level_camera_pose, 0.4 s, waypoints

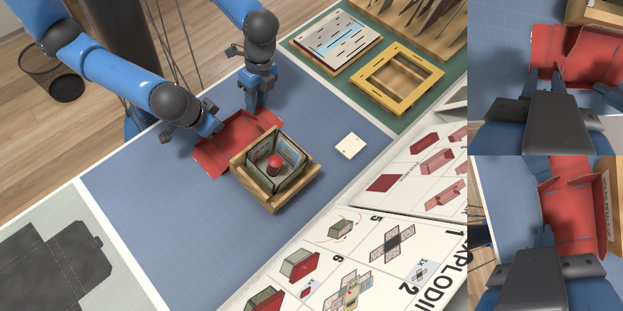R -50 663 420, 35 88 31, 65 1 -76, 1. L 56 670 490, 0 98 -22, -77 -14 -62, 30. Base. Camera 694, -1 89 45, 100 1 0
R488666355535588531565501424001 L514668373500598478423486438030 B500500500

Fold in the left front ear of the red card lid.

R488667354536588530564500423000 L508668366
